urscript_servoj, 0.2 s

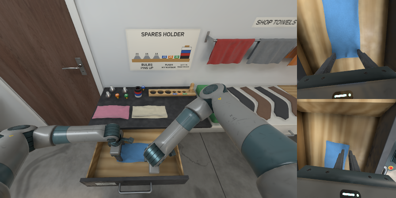R joints 80 8 -128 126 -136 76 41, 391 -24 716, 25 0 -97, -97 -2 -25, 18. L joints 56 41 -92 120 50 -81 -6, 451 172 697, 8 0 -100, -100 -3 -8, 88. Torso joints 702. Base. Head 0 42. Camera 139 1 1434, 74 0 -67, 0 -100 0
servoj([1.3910, 0.1452, -2.2357, 2.1936, -2.3701, 1.3236, 0.7207]) # right
rq_move(219) # right
servoj([0.9708, 0.7167, -1.6133, 2.0940, 0.8675, -1.4172, -0.1015]) # left
rq_move(79) # left
set_torso([0.702])
set_base([0.000, 0.000, 0.0000])
set_head([0.0016, 0.7342])

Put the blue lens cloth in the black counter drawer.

servoj([0.9744, 0.7173, -1.6115, 2.0867, 0.8917, -1.4150, -0.1162]) # left
rq_move(89) # left
set_base([0.000, 0.000, -0.0003])
